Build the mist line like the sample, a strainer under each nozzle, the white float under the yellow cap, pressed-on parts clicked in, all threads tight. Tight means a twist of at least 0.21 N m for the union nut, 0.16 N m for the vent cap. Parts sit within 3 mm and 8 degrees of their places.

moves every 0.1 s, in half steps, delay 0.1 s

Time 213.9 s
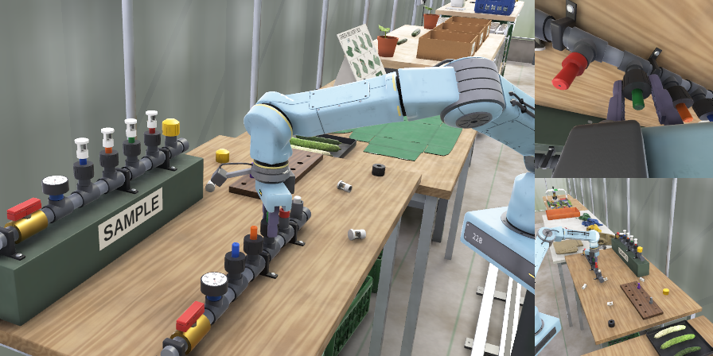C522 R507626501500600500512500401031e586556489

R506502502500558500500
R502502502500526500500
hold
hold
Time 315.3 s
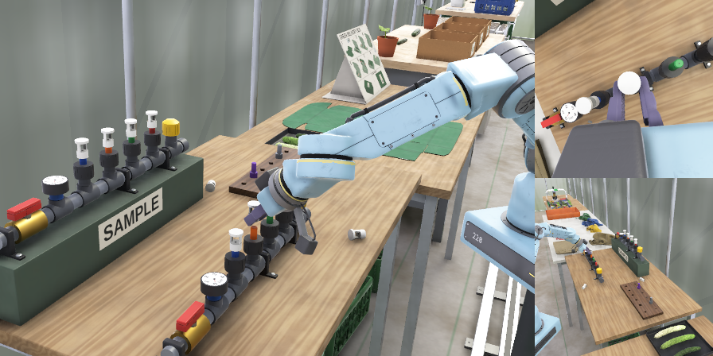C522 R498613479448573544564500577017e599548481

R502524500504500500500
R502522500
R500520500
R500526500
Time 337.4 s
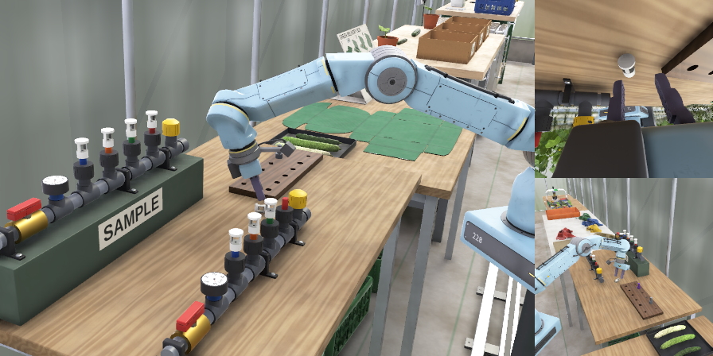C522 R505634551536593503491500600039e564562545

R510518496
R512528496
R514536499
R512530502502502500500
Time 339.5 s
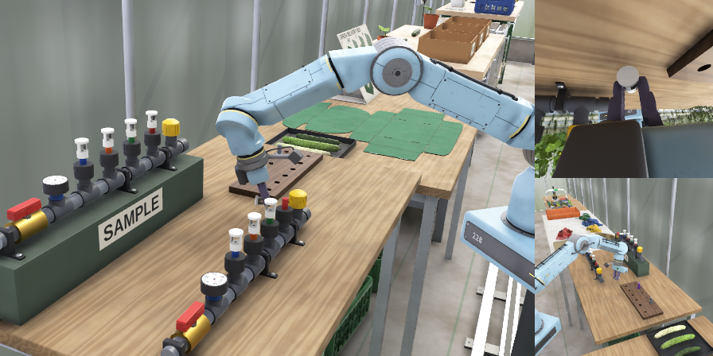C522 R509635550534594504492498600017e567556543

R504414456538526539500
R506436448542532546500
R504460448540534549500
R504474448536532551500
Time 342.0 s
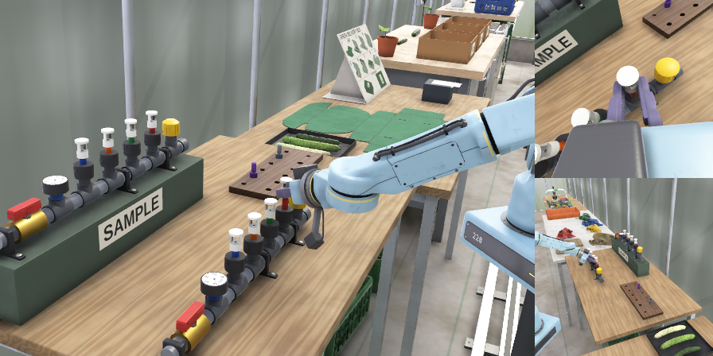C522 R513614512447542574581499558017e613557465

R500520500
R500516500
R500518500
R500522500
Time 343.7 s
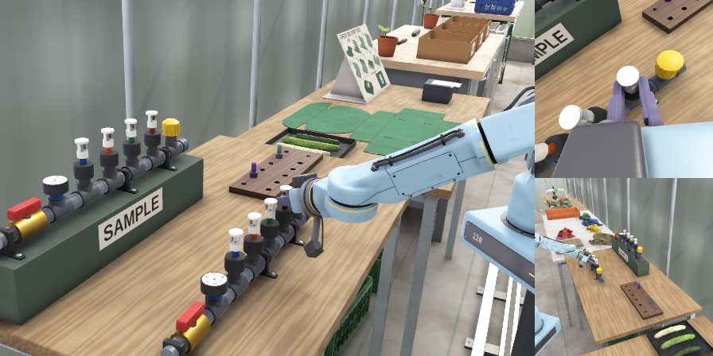C522 R513618512448542574581499558021e612559464

hold
hold
hold
R504498496
R507494486
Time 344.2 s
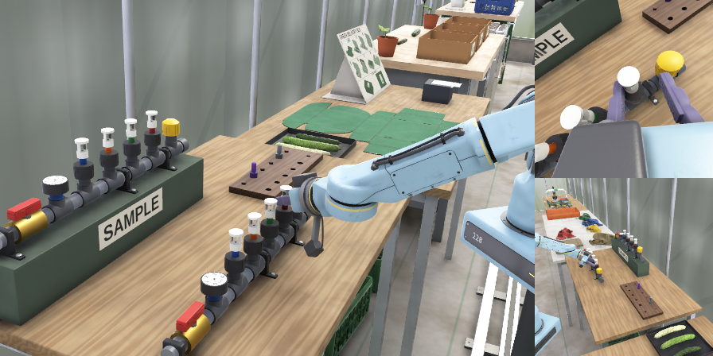C522 R513618512448542574581498558045e612559464

R515478473
R521456461
R517430467
R507404484
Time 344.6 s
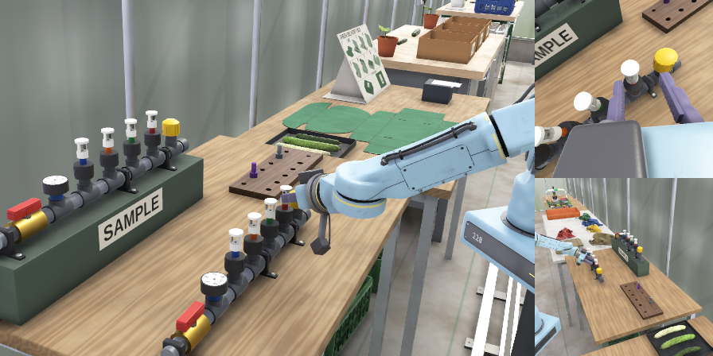C522 R516613507448542574581498558045e616555464

R508394504494500498500
R523394517488500492500
R543418528477500483500
R562454540465500475500
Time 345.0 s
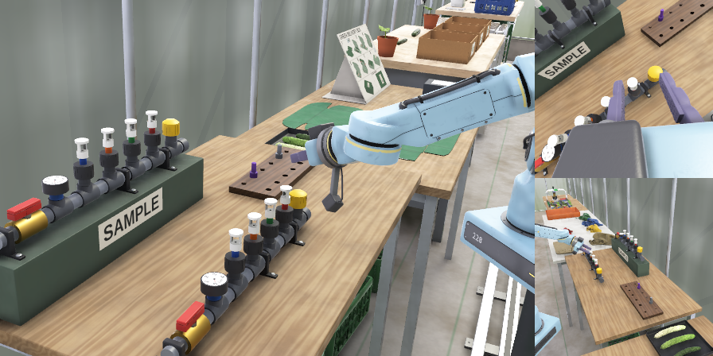C522 R519590506449547572581499558045e622539471

R566482546463500471500
R559500538467500475500
R543510524475500481500
R523516513486500491500
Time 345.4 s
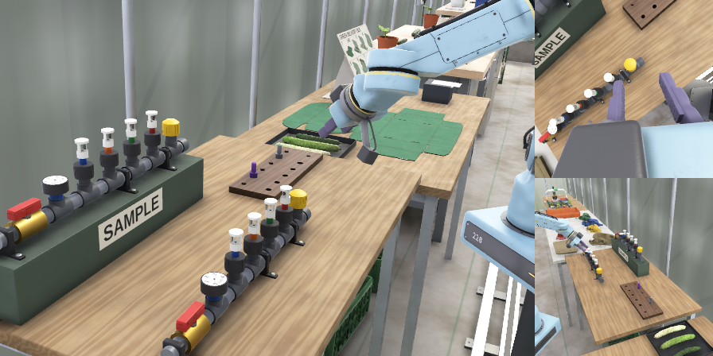C522 R534585515461574555581499559045e629515495

R508516506494502496500
hold
hold
hold
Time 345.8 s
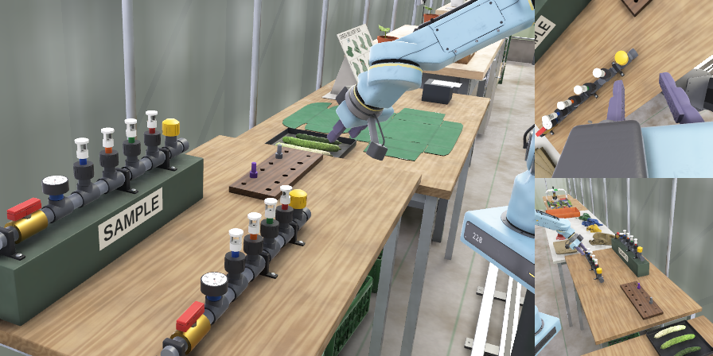C522 R536587516464578551581499558045e629514496

R500502500
hold
hold
hold
hold
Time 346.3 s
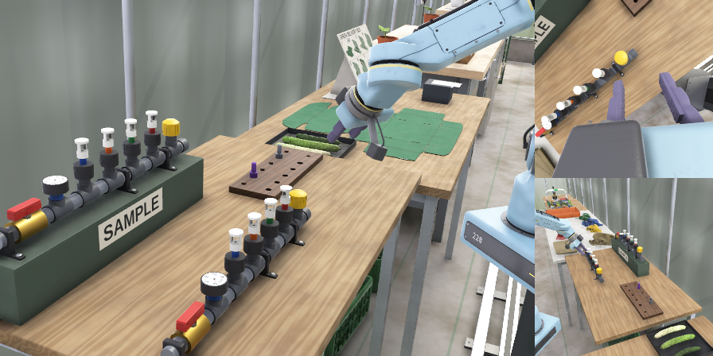C522 R536587517464578551581499558045e629514496

hold
hold
hold
hold
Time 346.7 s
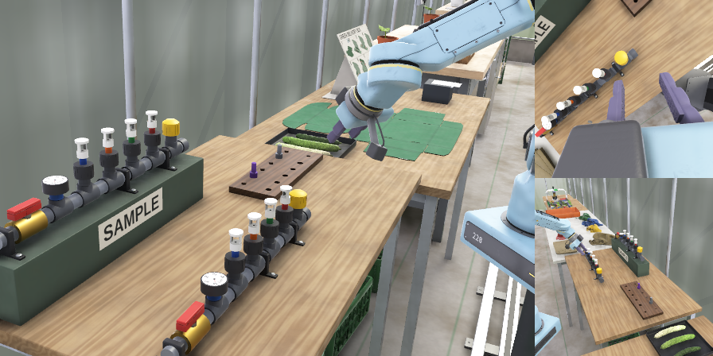C522 R536587517464578551581499558045e629514496

hold
hold
hold
hold
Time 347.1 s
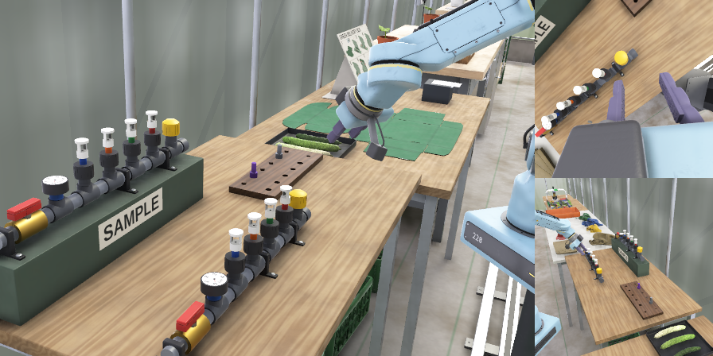C522 R536587517464578551581499558045e629514496

done
